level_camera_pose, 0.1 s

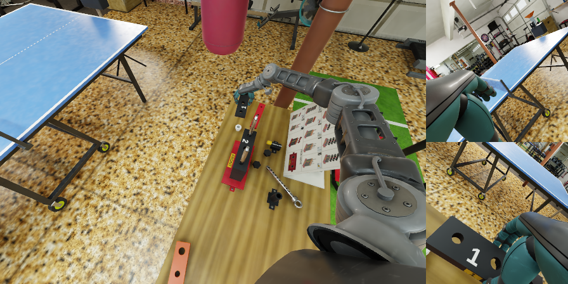R 169 661 637, 0 100 0, -96 0 27, 50, tips 15 14 124, 24 78 125, 7 78 125, -10 42 56. L -481 396 -69, -27 92 28, 65 39 -65, 96, tips 15 12 123, 21 -106 124, 4 -106 125, -13 -107 122. Base. Head -45 60. Camera 763, 0 87 50, 100 0 0
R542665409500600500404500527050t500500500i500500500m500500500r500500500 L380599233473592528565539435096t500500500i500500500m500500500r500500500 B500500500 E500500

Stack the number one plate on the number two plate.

R542659406500600500401500510035t504544486i498478495m498477493
